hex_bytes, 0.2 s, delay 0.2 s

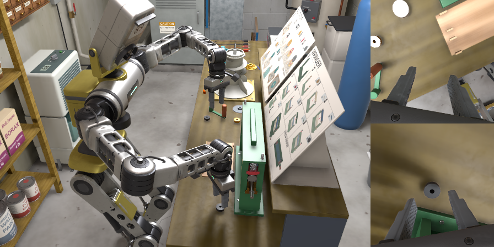R 91 892 840, 3 100 1, -38 1 92, 50. L 108 784 1284, -1 99 -11, -72 -9 -69, 50. Base. Camera 949, -2 57 82, 100 3 0

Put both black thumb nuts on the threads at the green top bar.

8008008008008008008C36806899A58647DF5458C6800800800
